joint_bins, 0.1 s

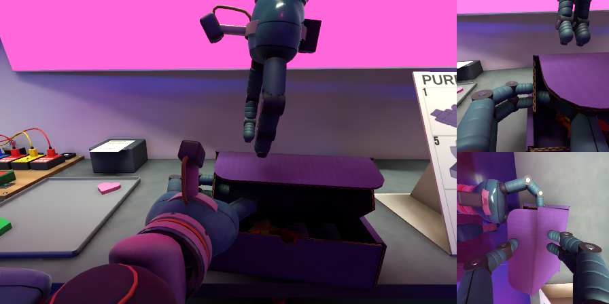R joints 96 43 -66 92 96 -91 72, 473 -40 183, -2 10 -99, 100 -3 -2, 45, tips 0 -32 145, 12 31 146, -12 30 146. L joints 52 33 -74 117 -36 -81 173, 500 16 101, 98 -17 -12, -18 -98 -8, 0, tips 0 9 129, 12 -7 130, -12 -5 131. Torso joints 471. Base. Head 0 17. Camera 201 0 247, 96 0 -30, 0 -100 0

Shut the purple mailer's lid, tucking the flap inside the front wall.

128 128 128 128 128 128 128 91 128 128 128 128 128 128 128 128 128 128 128 128 128 128 128 128 0 128 128 128 128 128 128 128 128 128 128 128 128 128 128 128
